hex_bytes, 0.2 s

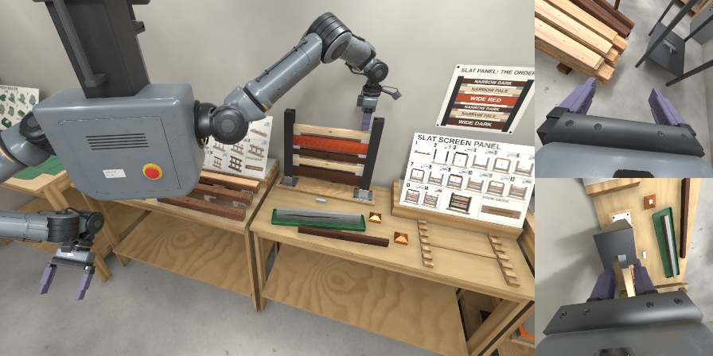R 375 475 1005, 0 100 0, -34 0 -94, 34. L -625 709 446, -20 59 -79, -97 -22 8, 94. Base. Camera 840, -2 58 81, 100 4 0

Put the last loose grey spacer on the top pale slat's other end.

77889E734800800800A3F800800800800800800000800800800
